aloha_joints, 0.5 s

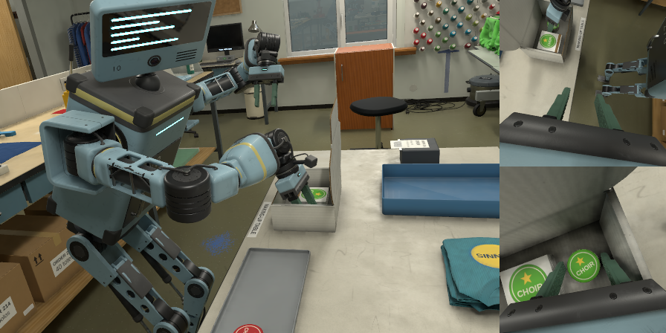R joints 108 22 -85 97 56 -88 80, 580 -68 873, 41 -4 -91, -10 -100 0, 66. L joints 119 72 -59 119 -55 91 -33, 389 257 1098, 1 -52 -86, -100 0 -1, 46. Torso joints 382. Base. Camera 787 -1050 1412, -32 87 -36, 95 30 -12
[2.081, 1.248, -1.028, 2.083, -0.958, 1.593, -0.582, 0.42, 1.892, 0.379, -1.491, 1.693, 0.981, -1.534, 1.402, 0.60, 0.382, 0.000, 0.000, 0.000]

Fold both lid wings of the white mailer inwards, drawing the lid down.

[2.045, 1.050, -1.086, 1.842, -1.104, 1.598, -0.653, 0.42, 2.025, 0.411, -1.394, 1.798, 1.128, -1.678, 1.411, 0.41, 0.381, 0.000, 0.000, 0.000]
